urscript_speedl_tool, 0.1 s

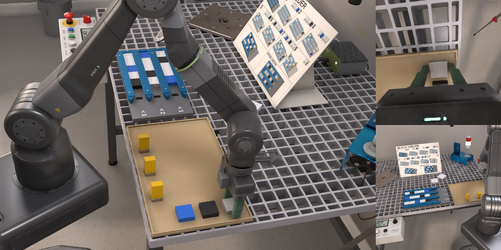R 167 888 786, 0 100 0, 25 0 -97, 52. Camera 1771, 4 63 77, 100 -6 0

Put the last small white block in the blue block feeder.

speedl(in_tool([0.000, 0.000, 0.000, 0.00, 0.00, 0.00]), a=5)
rq_move(228)
